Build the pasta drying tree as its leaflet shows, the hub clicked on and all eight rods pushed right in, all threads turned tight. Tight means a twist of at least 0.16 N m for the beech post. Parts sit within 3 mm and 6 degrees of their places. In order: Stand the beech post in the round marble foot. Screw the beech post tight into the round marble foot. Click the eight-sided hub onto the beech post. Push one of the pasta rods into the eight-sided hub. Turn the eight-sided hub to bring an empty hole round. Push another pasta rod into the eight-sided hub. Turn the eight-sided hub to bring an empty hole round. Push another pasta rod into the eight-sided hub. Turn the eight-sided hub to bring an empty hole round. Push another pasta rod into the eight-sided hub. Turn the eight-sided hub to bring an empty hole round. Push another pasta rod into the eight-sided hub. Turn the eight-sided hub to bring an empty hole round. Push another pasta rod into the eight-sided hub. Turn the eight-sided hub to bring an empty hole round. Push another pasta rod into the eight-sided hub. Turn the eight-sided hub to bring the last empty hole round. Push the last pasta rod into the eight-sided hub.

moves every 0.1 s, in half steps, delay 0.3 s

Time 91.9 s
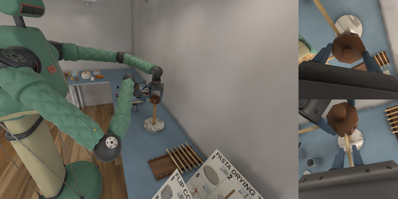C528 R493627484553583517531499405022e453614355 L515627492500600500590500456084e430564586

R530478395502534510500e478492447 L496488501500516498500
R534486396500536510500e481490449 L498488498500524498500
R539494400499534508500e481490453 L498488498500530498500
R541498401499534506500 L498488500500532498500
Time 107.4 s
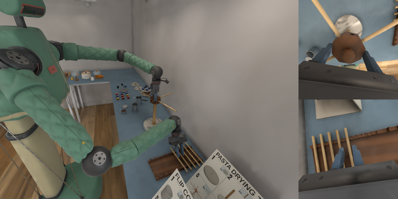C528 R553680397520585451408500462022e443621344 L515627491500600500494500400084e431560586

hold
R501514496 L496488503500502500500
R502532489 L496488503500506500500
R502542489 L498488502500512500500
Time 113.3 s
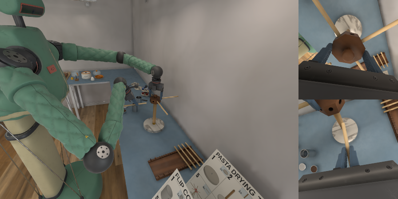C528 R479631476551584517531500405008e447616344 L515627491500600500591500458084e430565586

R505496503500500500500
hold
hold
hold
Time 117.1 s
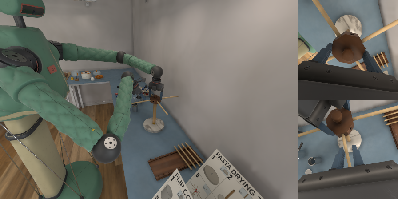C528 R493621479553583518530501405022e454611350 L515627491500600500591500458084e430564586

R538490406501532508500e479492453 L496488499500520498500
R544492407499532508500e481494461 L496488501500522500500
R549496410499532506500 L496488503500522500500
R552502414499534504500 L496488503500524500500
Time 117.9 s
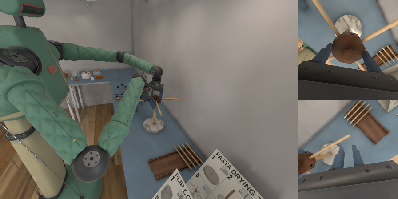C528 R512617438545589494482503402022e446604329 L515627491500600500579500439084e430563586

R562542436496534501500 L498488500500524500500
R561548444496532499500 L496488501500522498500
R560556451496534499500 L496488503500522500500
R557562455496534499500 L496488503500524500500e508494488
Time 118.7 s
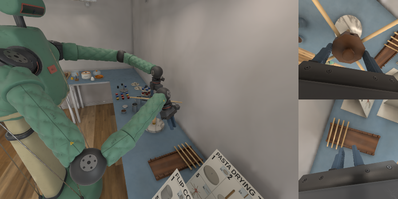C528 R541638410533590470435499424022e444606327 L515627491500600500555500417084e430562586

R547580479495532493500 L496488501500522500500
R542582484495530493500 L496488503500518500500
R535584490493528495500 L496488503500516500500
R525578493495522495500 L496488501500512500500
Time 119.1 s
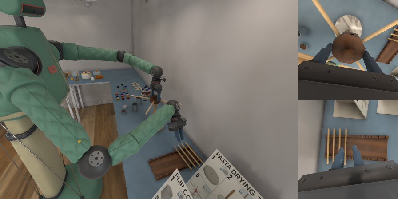C528 R553656403526588460418499443022e446611336 L515627491500600500541500409084e430561586

R516564497497514494500 L498488500500508500523
R506546501
R498528502500502498500
hold
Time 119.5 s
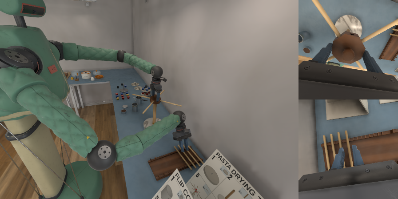C528 R561675400520585452408500460022e448617347 L515627491500600500533500406084e430561586

hold
hold
hold
hold
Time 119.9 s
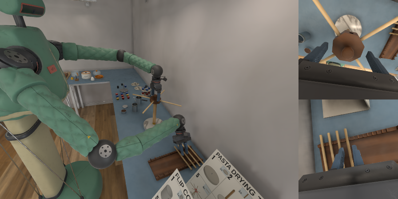C528 R561680400521585451407501462022e448619350 L515625491500600500532500405107e431560586

hold
L494496501
R496496501
hold
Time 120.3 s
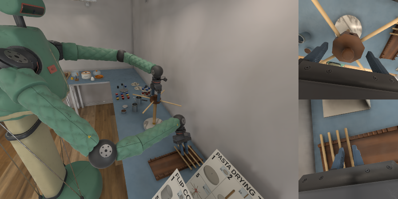C528 R561680400521585451408500462022e448619351 L515626491500600500532500405107e431561586

R500506500 L498498502500484498500
R503522495500500502500 L498498502500456500500e506506489
R503536493 L496498501498436500500
R503542491 L498496500498430500500
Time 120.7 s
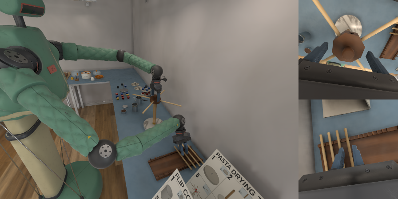C528 R561681400521585451408501462022e448619351 L515626491500600500533500406107e430561586

R499540494 L496496503500430500500
R498534498 L496496503500430500500e506514487
R496522503 L496496501500446500500
R498506502
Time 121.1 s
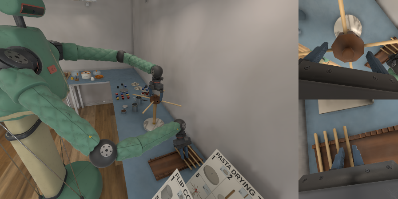C528 R562689398520585451407500462022e448621353 L515626491500600499572499431107e430562586

L496496501500496500500
hold
R496494501500500500477
hold
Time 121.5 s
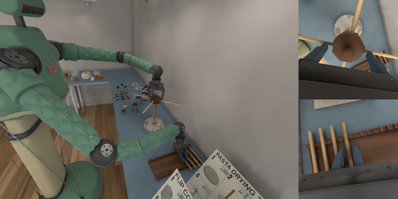C528 R562694398520585451408500462022e447622355 L515626491500600500590500457107e430563586

hold
R498496502
L498498502
hold
hold
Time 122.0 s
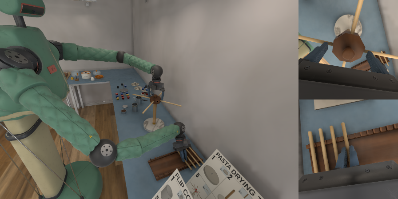C528 R562694398520585451408500462008e447622355 L515626491500600500590500456107e430563586

L496496501
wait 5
R496474501
R492454501500498500500
R470442505502490502500
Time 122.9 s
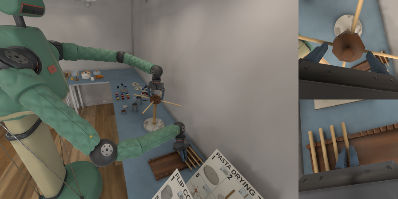C528 R562694398520585451408500462008e447622355 L515626491500600500590500456107e430563586

R445436510503480504500
R423442510505472505500
R403450513505468507500
R399460516505468507500
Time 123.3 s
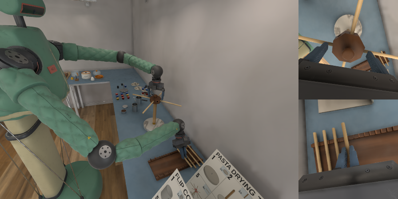C528 R559686399521585453409500459008e446621349 L515626491500600499590500456107e430563586

R396466519505468507500
R394468519505468505500
R394468521505468503500
R394470523505468503500
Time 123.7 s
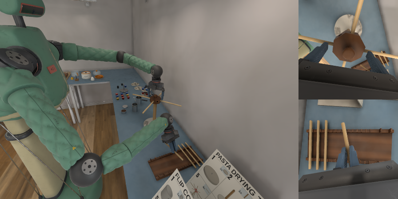C528 R541675402528588461421498439008e437619331 L515625491500600500590500456107e430563586

R393470525503466504500
R398468530503466504500
R397468539505466503500
R405466547502466500500
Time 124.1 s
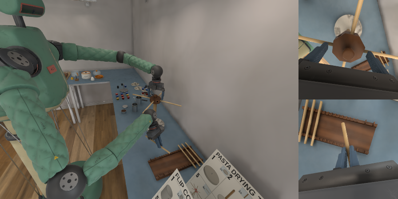C528 R518669406534590472438499421008e427616316 L515626491500600499590500456107e430564586

R411462559502464498500
R421460571502464498500
R435458583502466498500
R448456595502466498500 L498502502
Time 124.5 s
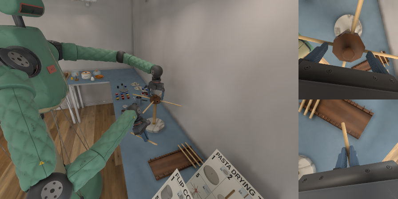C528 R496662413539590483461500408008e422613308 L515626491500600500590500456107e430564586

R460452596501468496500 L498506502500500500460
R467452599499470496500 L498504502500500500460
R474450602499472494500e548522577 L496500503500500500460
R480450603501472494500e549520581 L496498503500500500460
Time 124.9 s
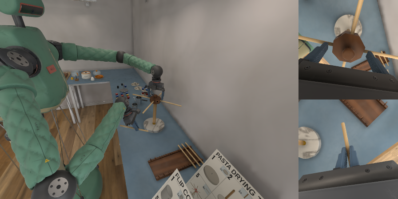C528 R482653431544590496486502401008e425614312 L515626491500600500590500456107e430564586

R484448604501472492500 L496498501502500500490
R492446601499472492500 L496498501502500500490
R500446602499472492500 L496498501500500500490
R513456587501476494500 L496500503
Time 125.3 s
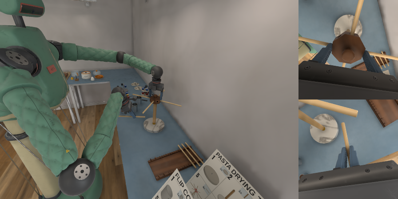C528 R476643453548588506509502400008e435618327 L515627491500600499590500456084e430564586

R525466571501482496500 L496504501
R533480547502490498500
R533492525
R522496508 L498504500
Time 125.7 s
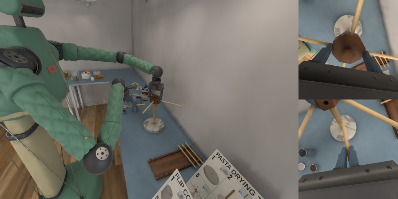C528 R477632474550585515528500404008e447617344 L515627491500600500590500456084e430564586

R506496501
hold
hold
hold
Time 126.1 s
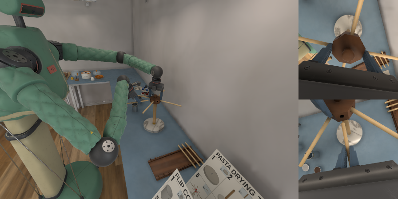C528 R484630481550585518533500405008e451615350 L515627491500600500590500456084e430564586

hold
R498498500
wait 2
R505498503
R511498506498500498500
R514498508
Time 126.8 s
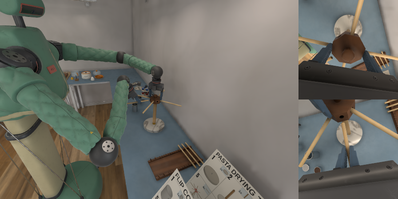C528 R484630481550585518533500405008e451615350 L515627491500600500590500456084e430564586

R513498506
R509498505
R507496505e499504508
R507496505e499504508
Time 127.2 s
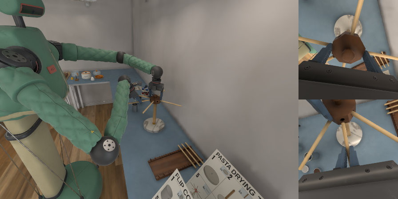C528 R486630482551584517533499405008e451614351 L515627491500600500590500456084e430564586

R509498505e501502508
R513498506
R520498509
R520500509
